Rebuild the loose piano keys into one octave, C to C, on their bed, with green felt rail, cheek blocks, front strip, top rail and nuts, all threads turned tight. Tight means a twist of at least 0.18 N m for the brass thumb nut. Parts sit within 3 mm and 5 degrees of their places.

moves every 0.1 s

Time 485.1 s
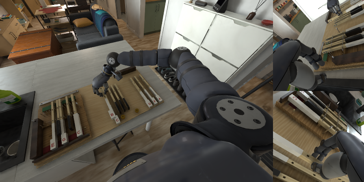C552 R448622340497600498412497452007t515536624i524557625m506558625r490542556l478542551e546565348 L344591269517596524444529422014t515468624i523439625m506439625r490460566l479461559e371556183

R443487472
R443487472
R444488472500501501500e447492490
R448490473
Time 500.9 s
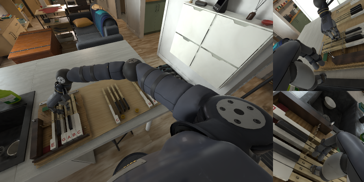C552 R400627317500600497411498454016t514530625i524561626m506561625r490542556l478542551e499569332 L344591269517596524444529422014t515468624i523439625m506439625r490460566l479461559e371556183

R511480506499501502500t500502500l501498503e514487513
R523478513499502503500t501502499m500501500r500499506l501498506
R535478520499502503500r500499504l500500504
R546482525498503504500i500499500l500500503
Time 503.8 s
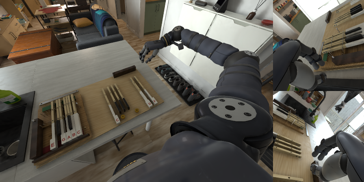C552 R514591380458590491412457481015t515532624i524561626m506562625r490540566l478539560e599559328 L344591269517596524444529422014t515468624i523439625m506439625r490460566l479461559e371556183

B500500480
R501500500 L501500501 B500500465
R503500501 B500500452
L502499502 B500500442
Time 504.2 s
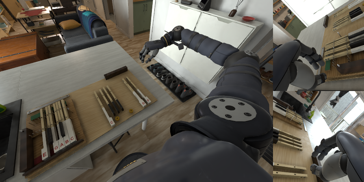C552 R514591381458590491412457481015t515532624i524561626m506562625r490540566l478539560e597559330 L344591269517596524444530422014t515468624i523439625m506439625r490460566l479461559e372556180

L501499502 B500500434
R501500499 B500500428
R501500499 B500500425
L501500500 B500500424
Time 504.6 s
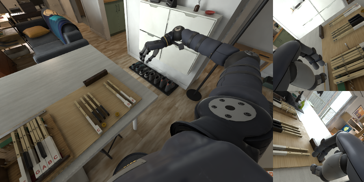C552 R514591380458590491412457481015t515532624i524561626m506562625r490540566l478539560e596559331 L344591270517596524444529422014t515468624i523439625m506439625r490460566l479461559e372556180

B500500427
B500500433
B500500442
L499500498 B500500453
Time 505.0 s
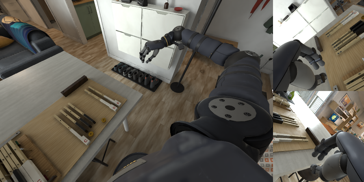C552 R514591380458590491412457481015t515532624i524561626m506562625r490540566l478539560e597559329 L344591270517596524444529422014t515468624i523439625m506439625r490460566l479461559e371556181

R498499499 B500500466
B500500479
L499500498
R498500500 L499500498
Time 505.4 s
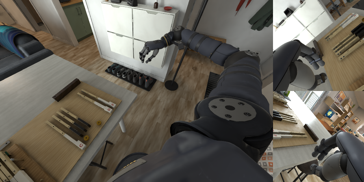C552 R514591380458590491412457481015t515532624i524561626m506562625r490540566l478539560e599559328 L344591269517596524444529422014t515468624i523439625m506439625r490460566l479461559e371556183

hold
hold
hold
hold
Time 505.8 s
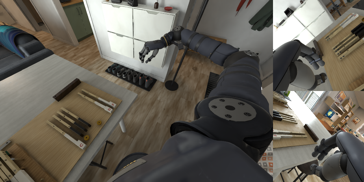C552 R514591381458590491412457481015t515532624i524561626m506562625r490540566l478539560e599559328 L344591269517596524444529422014t515468624i523439625m506439625r490460566l479461559e371556183

L502502505500497500500t500506500i500494500m501494500
L505505513499494500500i500493500
L509510524498488499500t500505500m500495500
L514514536497482499500
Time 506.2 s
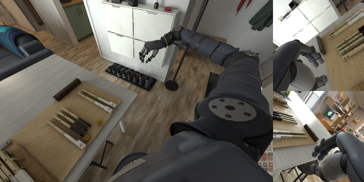C552 R514591381458590491412457481015t515532624i524561626m506562625r490540566l478539560e599559328 L346594277515596524455528415026t515474624i523432625m506433625r490460566l479461559e371557183

L518518546496476499500
L520521553495473500500
L521521555495472500500
L521520554496473499500
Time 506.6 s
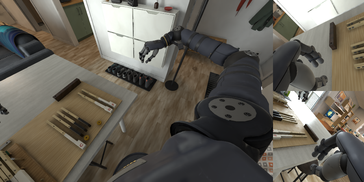C552 R514591381458590491412457481015t515532624i524561626m506562625r490540566l478539560e599559328 L354603298507598520491521403027t515474624i523432625m506432625r490460566l479461559e370559188

L520519552497474499500e494498536
L519518550497475500500e496501540
L519517551496475500500e499509548
L521520554496473500500e504517559
